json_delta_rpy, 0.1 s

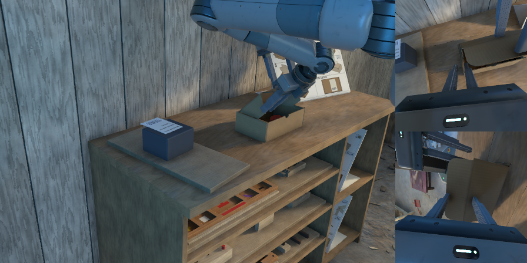R 582 -43 181, -45 -7 -89, 88 14 -45, 72. L 532 79 130, 64 8 -77, 7 -100 -4, 20. Base. Camera -346 960 583, 75 -52 -41, -56 -83 3

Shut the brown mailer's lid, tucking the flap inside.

{"right": {"position": {"x": 0.1, "y": 0.5, "z": 0.0}}, "left": {"position": {"x": 1.5, "y": 5.5, "z": -1.4}, "rotation": {"roll": 0.6, "pitch": 3.5, "yaw": -5.9}, "grip": 0.21}}
